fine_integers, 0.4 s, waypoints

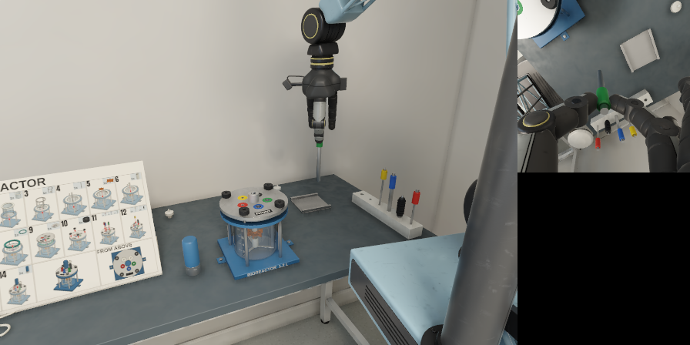R 550 154 304, 6 -3 -100, 91 -41 6, 11, tips 0 -19 175, 30 100 174, 0 15 177, -30 94 176. Base. Camera -278 473 535, 92 -15 -37, -18 -98 -4
55043,15402,30406,25954,16717,558,1098,0,-1879,17491,3034,10041,17428,0,1550,17743,-3034,9424,17630,0,0,0

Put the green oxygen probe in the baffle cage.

48501,27528,35087,25529,17491,577,18,0,257,16528,3034,10001,17448,0,-1799,15977,-3034,9412,17633,7,0,4
